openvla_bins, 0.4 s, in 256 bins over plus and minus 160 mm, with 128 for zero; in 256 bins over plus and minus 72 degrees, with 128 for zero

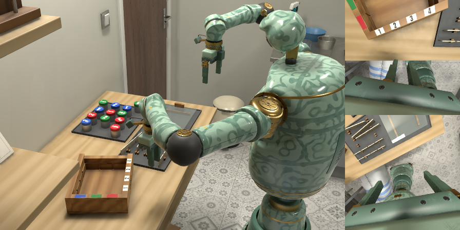R 164 -164 1660, -1 88 48, 53 -41 75, 110. L -64 158 1393, 0 88 47, 53 -40 75, 26. Base. Camera 1820, 1 -88 -48

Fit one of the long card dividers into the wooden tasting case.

128 128 128 128 128 128 255 128 131 130 128 128 128 61 128 128 128
